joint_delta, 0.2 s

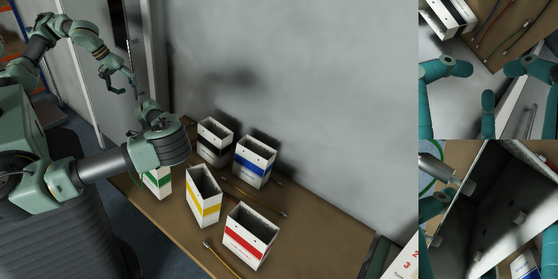R joints 106 18 -113 111 -105 80 -131, 429 -40 1024, 0 0 -100, 96 29 1, 64, tips 0 -49 146, 25 23 145, -32 19 146. L joints 117 60 -90 133 -113 90 -131, 437 201 1219, 45 -26 -85, -89 -5 -45, 40, tips 0 28 133, 24 -14 133, -24 -14 133. Torso joints 451. Base. Camera 227 -730 1801, 40 62 -68, 87 -49 6

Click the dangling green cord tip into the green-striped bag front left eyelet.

R481491487495486489496485t500507500i501497500m501496500 L500500500499501500500501t500500500i500500500m499500500 B500500500
